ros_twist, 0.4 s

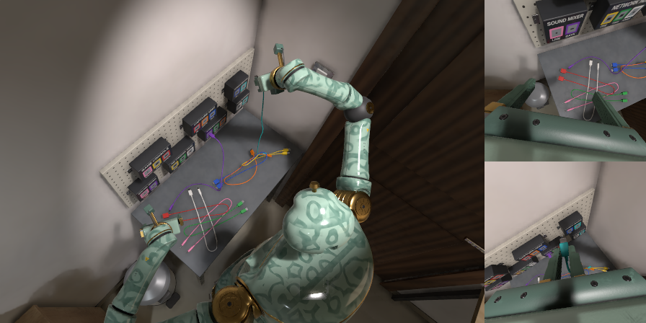R 551 -259 1361, 64 -11 -76, -17 -99 0, 15. L 425 254 1061, 47 -18 -87, -35 -94 0, 110. Base. Camera 103 288 2103, 29 -36 -89, -63 -77 11

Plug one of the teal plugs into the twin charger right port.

right_twist: {linear: {x: -0.024, y: 0.084, z: 0.279}, angular: {x: -0.13, y: -0.63, z: 0.00}}
right_gripper: {position: 0.000}
left_twist: {linear: {x: 0.000, y: 0.000, z: 0.000}, angular: {x: 0.00, y: 0.00, z: 0.00}}
left_gripper: {position: 0.110}
cmd_vel: {linear: {x: 0.000, y: 0.000}, angular: {z: 0.000}}
